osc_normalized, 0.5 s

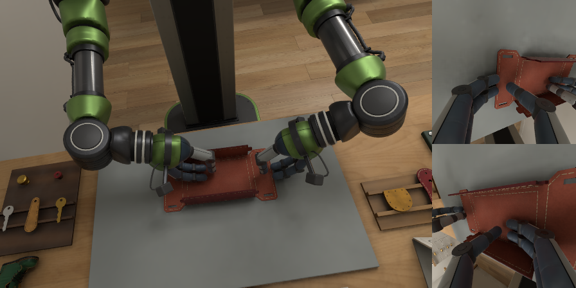R 464 -22 32, 3 54 -84, -3 -84 -54, 7, tips 0 -12 145, 12 12 147, -12 12 147. L 485 115 32, -1 -40 -92, -3 -92 40, 11, tips 0 12 145, 12 -16 148, -12 -16 148. Base. Camera 721 12 580, -50 -1 -87, 13 99 -8

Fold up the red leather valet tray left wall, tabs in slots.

[0.000, 0.000, 0.000, 0.000, 0.000, 0.000, 0.38, 0.000, 0.000, 0.000, 0.000, -0.007, 0.004, 0.000, 0.000, 0.000, -0.001, -0.045, 0.125, -0.381, 0.015, 0.004, 1.00, 0.000, 0.000, 0.000, 0.000, 0.035, -0.009, 0.000, 0.034, -0.012, 0.000, 0.000, 0.000]
